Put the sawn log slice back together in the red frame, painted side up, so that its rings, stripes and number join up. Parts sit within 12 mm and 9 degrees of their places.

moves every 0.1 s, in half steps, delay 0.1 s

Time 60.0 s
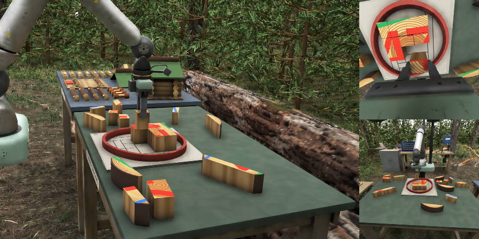C516 R466590572500600500532500405042e397475555

R443506567499496502500
R447512562500496500500
R458510547
R474508531500498500500
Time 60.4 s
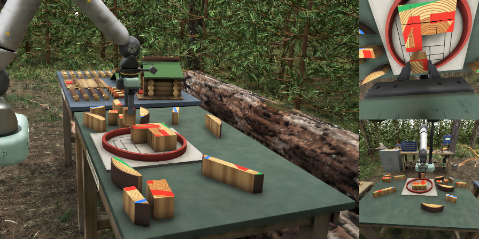C516 R455592586500600499534499406042e392474559

R487504514
hold
hold
hold
hold
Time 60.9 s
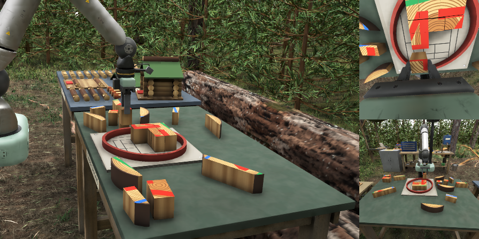C516 R453593587500600499535500406042e392474560

R500518500
R502538501501500503500
R504550501
R503554499
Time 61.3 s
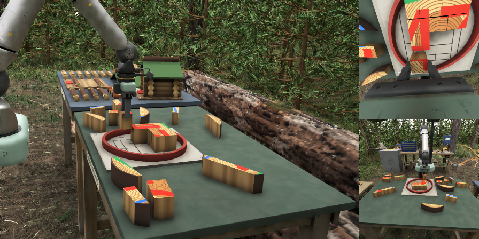C516 R454600588499600500535500406042e396476562

R502550501
R504542501
R504530501
R502520501
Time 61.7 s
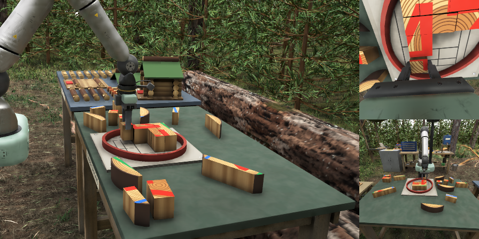C516 R454609588499600500535500406042e402481564

R502512501
R500506500
R500502500
hold
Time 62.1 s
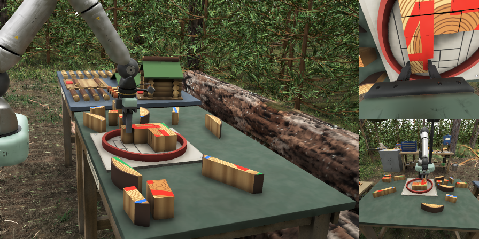C516 R455611588499600500535500406042e403481565

hold
R500500500500500500510
hold
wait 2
R500488500
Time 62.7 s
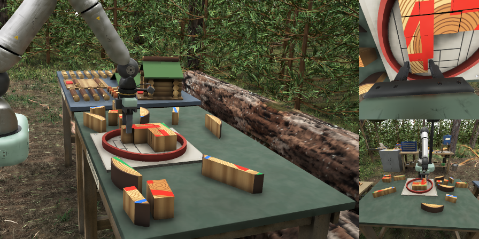C516 R455611588499600500535500406052e403481565

R500466500
R499454496
R503458491
R511474470500500500540
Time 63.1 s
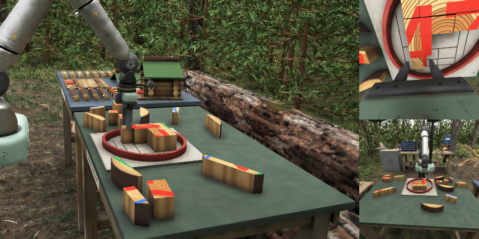C516 R455604587499600500535500406052e399478562

R519490439500500500540
R527498412500502500540
R531500399500502500525
R533500393500502500500
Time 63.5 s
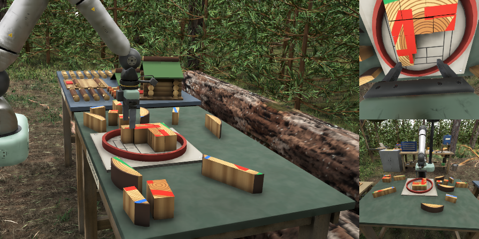C516 R459601573499600500534501406108e400477555

R533500393500504500500
R531500394
R531500394498502499500
R533500393498502499500
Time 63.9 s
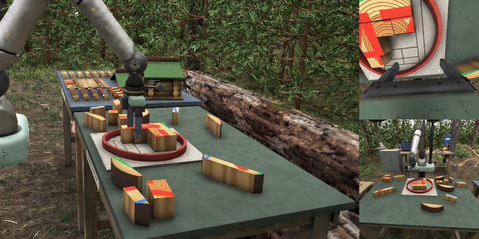C516 R466601549499600500532501405110e404478545

R532500395500502500500
R533500393500502500500
R533500393498504499500
R532500395
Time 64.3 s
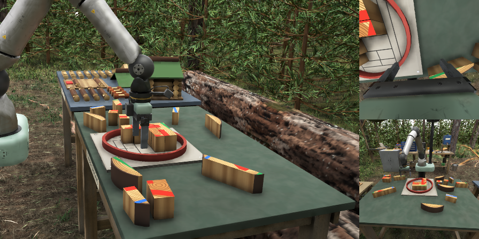C516 R473601525499600500530501405110e409481536

R532500395501502498500
R532500395501502498500
R532500395
R532502395500502500500
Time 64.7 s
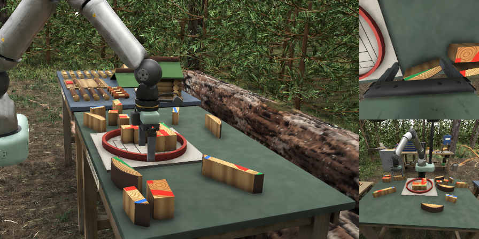C516 R481601502500600500529501404110e415487525

R531502394500504500500
R532502397498504499500
R531506400
R525510416
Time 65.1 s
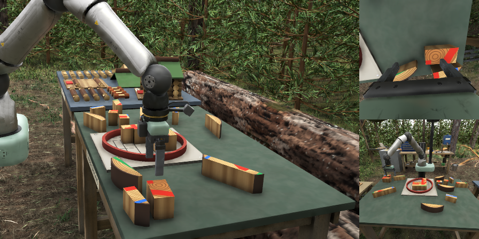C516 R488601479500600500527500404110e421496513

R519508441501502498500
R511504468
R505502487
R501500498
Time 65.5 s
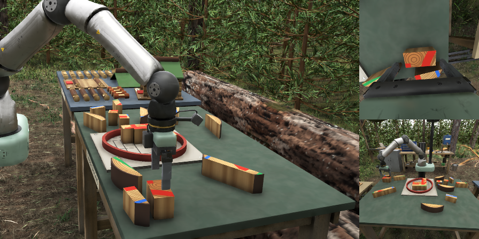C516 R491603468500600501526501403110e423501508

Re503500510
hold
hold
hold
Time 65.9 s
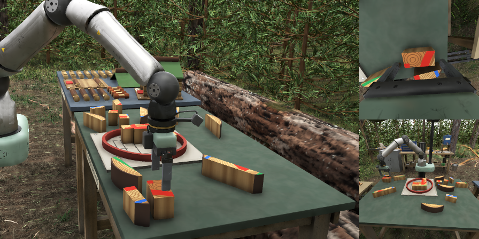C516 R491603468500600500526500403110e423501509

R500514500
R499528502
R500530500
R500526500
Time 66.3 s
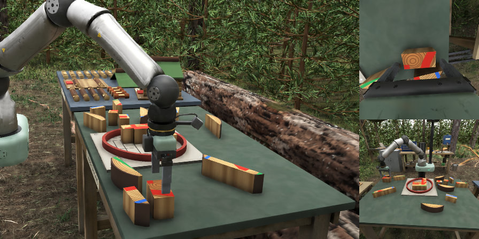C516 R491607468500600500526500403110e425503509

R500518500
R500510500
R500504500
hold
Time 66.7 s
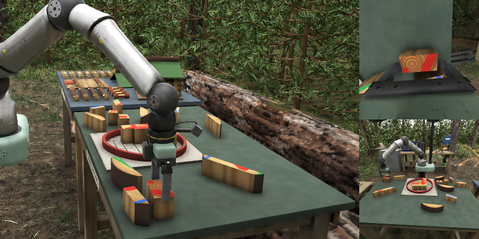C516 R491610468500600500526500403110e425504508

R499500502499500502481
hold
hold
hold
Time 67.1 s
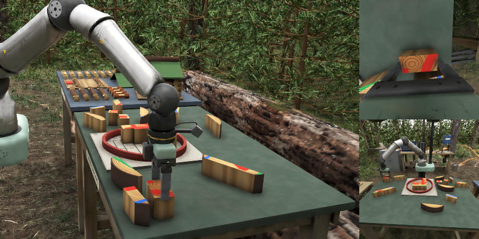C516 R491610468499600500526500403098e426504509

hold
R500500500500500500490
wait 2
R500476500
R502450501
R499428510
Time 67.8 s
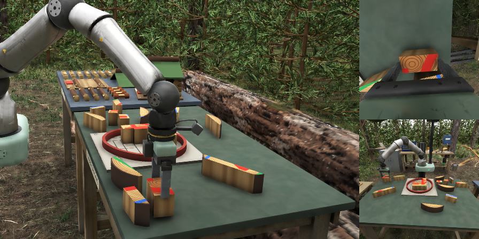C516 R491605468500600500526500403098e424502509

R495422526
R490424554500498500500
R486436576
R485458586500498500500
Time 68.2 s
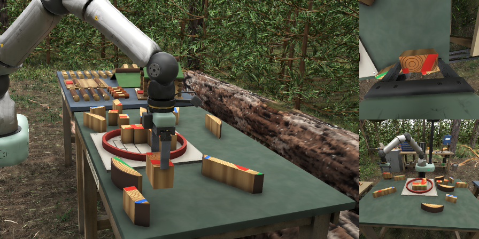C516 R489589479500600500527500404098e417491517

R482482587500498500500
R482496587500496500500
R484498588
R484498588
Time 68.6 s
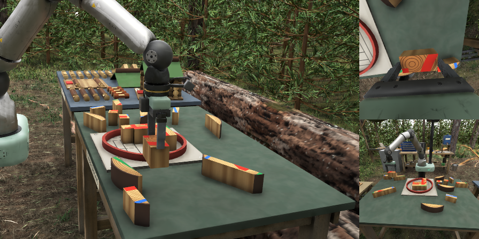C516 R485587498500600500529500404098e412484527

R484500590500498500500
R482500589
R484498588502498501500
R484498588502496501500
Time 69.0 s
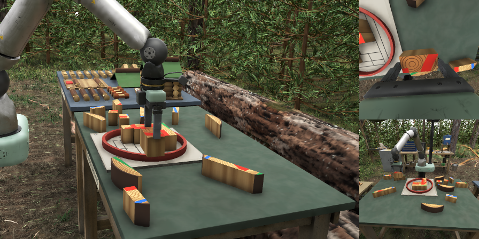C516 R482587518500600500530500405098e407480535

R484498588
R482500587500498500500
R482500587
R484500588499498502500
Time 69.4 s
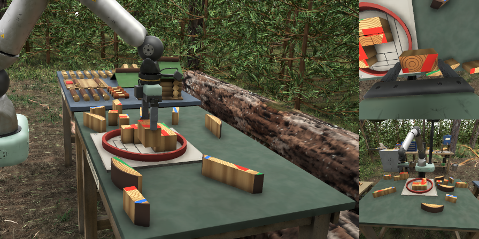C516 R478587537500600500532500405098e403477542

R484498588500496500500
R484498588
R482500587502498501500
R483508585
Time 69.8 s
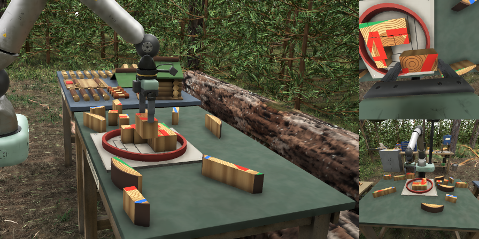C516 R474587556500600500534500406098e401476548

R486512578500498500500
R488510559
R493508538500498500500
R498504518
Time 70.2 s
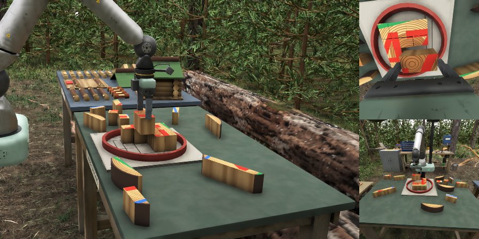C516 R472590570500600500535500406098e401477553

hold
hold
hold
hold
R498514499
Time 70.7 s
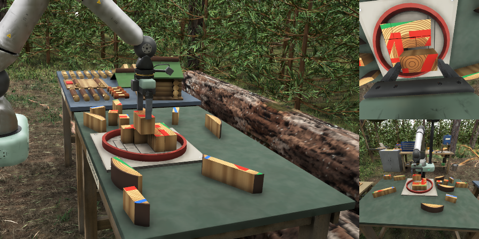C516 R472590570500600500535500406098e401477553

R500530500
R501544503
R501550503
R502548505
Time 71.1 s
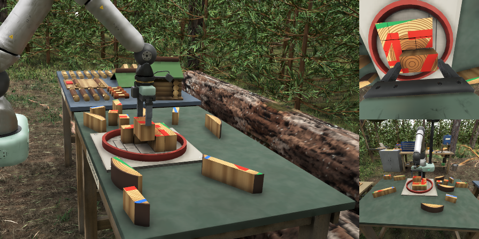C516 R472599571500600500535500406098e406480555

R504540506
R502528505
R501518504
R501512503
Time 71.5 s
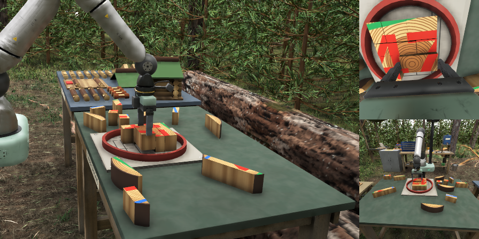C516 R472606572500600500535500406098e410484556

R502506501
hold
hold
R498500499500500500510
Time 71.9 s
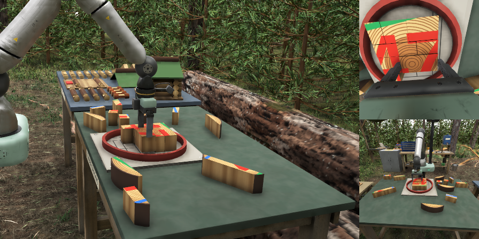C516 R473606572500600500535500406098e410484557

hold
hold
hold
R500498500
R500482500
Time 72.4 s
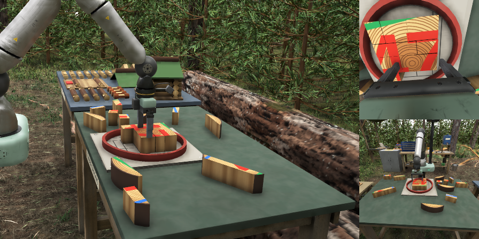C516 R472606572500600500535500406108e410484557

R499468504500502500500
R488474521500504500500
R476488545500504500460
R466496568500506500460
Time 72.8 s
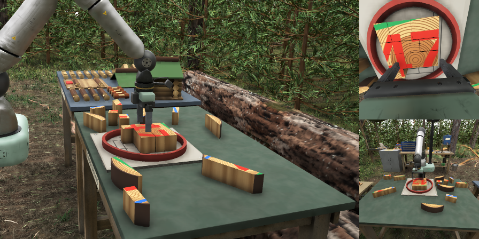C516 R470601577500600500533500406090e406481558

R456498582500508500475
R454500590500510500500
R451500591500510500500
R452500589500510500500
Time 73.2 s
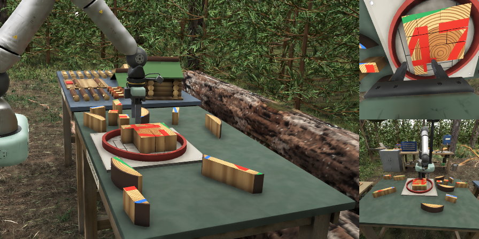C516 R460601596500600500526500404065e401481566

R454500590500510500500
R454500590502508501500
R452500589502508501500
R452500589500510500500
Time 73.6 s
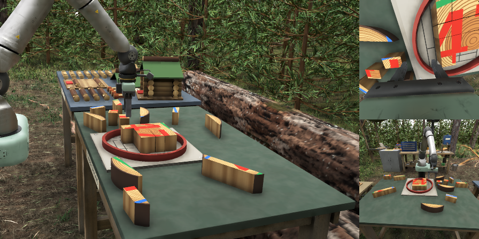C516 R450601615500600500520500402065e396481575

R454500590500510500500
R454500590500508500500
R454500590500508500500
R455506586500510500500
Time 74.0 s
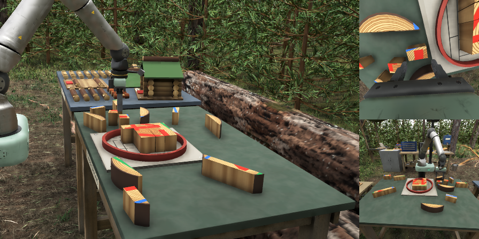C516 R439601635500600500513500401065e391484585

R457508580502508501500
R468508561502506501500
R480506540500504500500
R490504518
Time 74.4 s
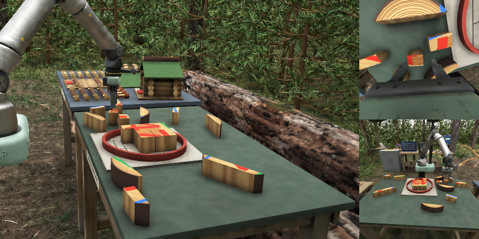C516 R432603649500600500507500400065e389488593

R498500506
hold
hold
hold
R500514500
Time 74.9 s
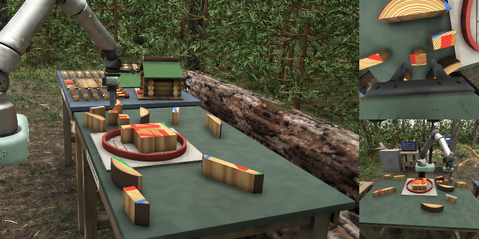C516 R432603649500600500507500400065e389488593

R501528503
R501532503
R499526502
R500518500
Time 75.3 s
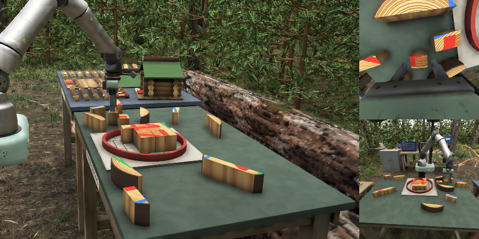C516 R432608650500600500507500400065e390491595

R500510500
R500504500
hold
R500500500500500500476
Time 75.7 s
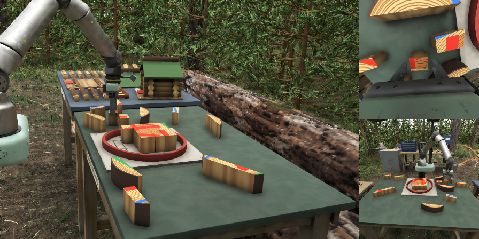C516 R432610650500600500507500400065e391492596

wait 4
R500500500500500500490
hold
hold
R500474500
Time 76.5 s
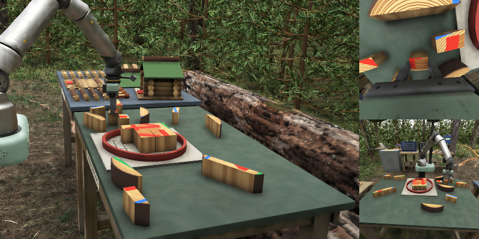C516 R432610650500600500507500400048e391492596

R501448498
R504430489
R509424474500498500500
R518426447500494500500
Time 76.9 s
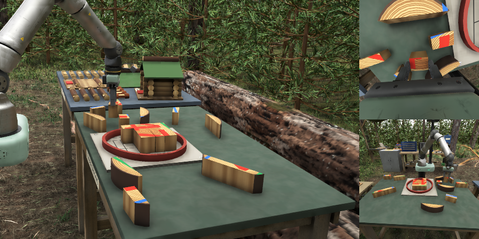C516 R433597647500600500508500400048e387485589

R526436424500492500500
R530462413499490502500
R532484409499490502500
R532496409500490500500
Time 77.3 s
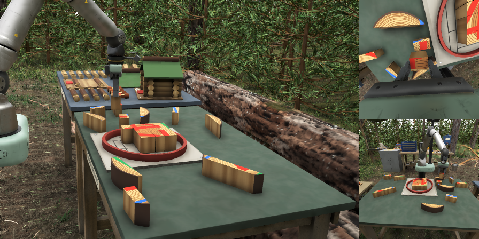C516 R439587629500600500515500401048e386477576

R530498409500490500500
R531500411498490499500
R531500411498490499500
R531500411500490500500
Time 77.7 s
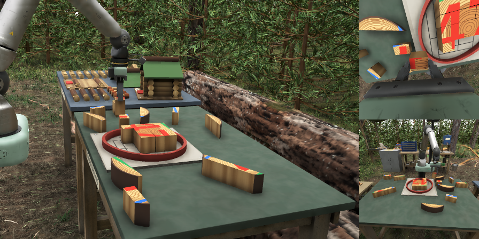C516 R446587609500600500523500403048e387474567

R531500411500490500500
R531502411500490500500
R529502411500492500500
R530504413498492499500
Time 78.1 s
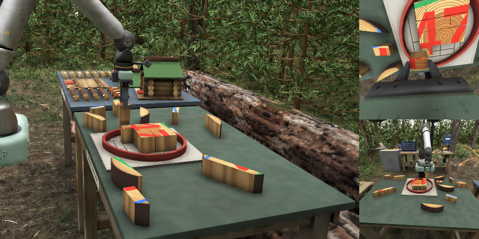C516 R452587590500600501530501405048e388472559

R528510419498492499500
R521512440500494500500
R513508462500496500500
R506504483
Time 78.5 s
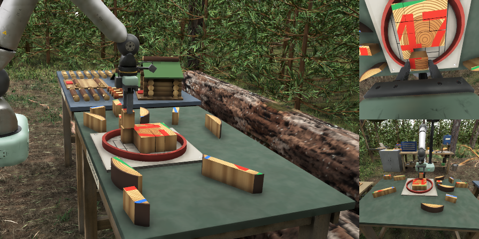C516 R457590576500600500534500406048e391473555

R502502494
hold
hold
hold
R500514500
